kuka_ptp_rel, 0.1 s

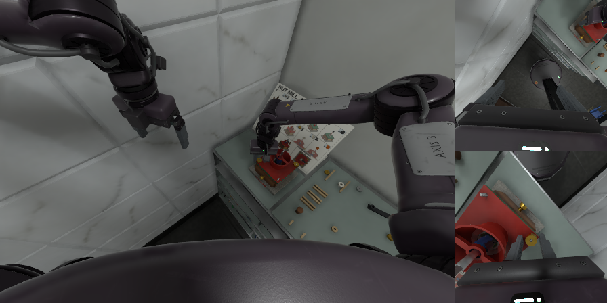R joints 95 27 -125 85 -57 7 -28, 516 -171 121, 0 0 -100, 7 100 0, 34. L joints 150 35 -124 121 -71 43 148, 394 149 440, 0 0 -100, -34 -94 0, 110. Torso joints 887. Base. Camera 129 -3 747, 57 -2 -82, -4 -100 0

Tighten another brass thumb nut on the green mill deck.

R: PTP_REL {A1 1.06, A2 0.37, A3 0.38, A4 0.86, A5 -0.93, A6 0.39, A7 -12.38}
L: PTP_REL {A1 1.00, A2 -0.28, A3 0.28, A4 -0.78, A5 -0.86, A6 1.41, A7 -0.79}
SET_torso({t1 -9.2})
